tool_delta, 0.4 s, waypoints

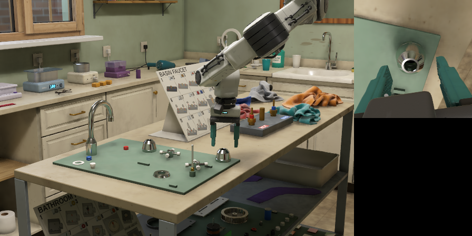R 158 457 1611, 0 100 0, 99 0 -17, 64. Base. Camera 529, 0 23 97, 100 0 0

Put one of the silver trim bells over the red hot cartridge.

R500496549500500500500 B500500500
